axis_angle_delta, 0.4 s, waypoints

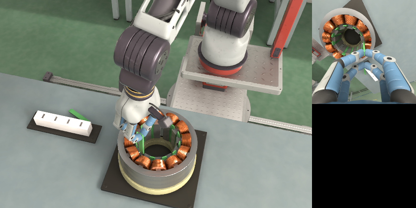R 787 -177 203, -2 -9 -100, 86 -52 3, 0, tips 18 -5 145, 18 8 145, -18 5 145, -18 -4 145. Base. Camera 1202 -41 856, -60 -13 -79, -23 97 1

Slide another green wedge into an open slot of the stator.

position: -0.1 0.0 -1.0; rotation: -0.28 -0.88 0.40 0.5; thumb: 0.0 2.6 -1.8; index: 0.0 -3.8 -2.8; middle: 0.0 -3.7 -2.9; ring: 0.0 3.8 -3.0
base: 0.0 0.0 0.0
